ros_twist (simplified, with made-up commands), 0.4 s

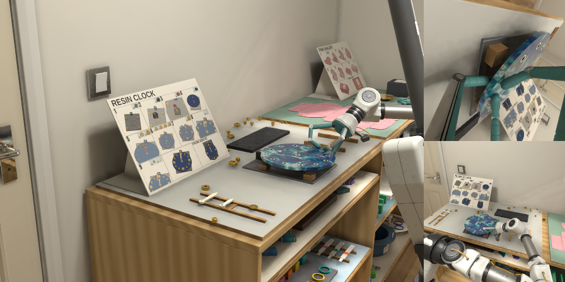R 486 -191 860, 28 76 -59, 20 56 81, 20, tips 0 16 188, 14 9 145, -13 10 145. Base. Camera -227 1236 1418, 60 -74 -30, -78 -63 0

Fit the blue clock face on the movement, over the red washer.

twist: {linear: {x: 0.001, y: -0.001, z: -0.014}, angular: {x: 0.00, y: 0.00, z: 0.00}}
gripper: {position: 0.029}
thumb: {thumb_x: 0.000, thumb_y: 0.000, thumb_z: 0.000}
index: {index_x: 0.000, index_y: 0.000, index_z: 0.000}
middle: {middle_x: 0.000, middle_y: 0.000, middle_z: 0.000}
cmd_vel: {linear: {x: 0.000, y: 0.000}, angular: {z: 0.000}}
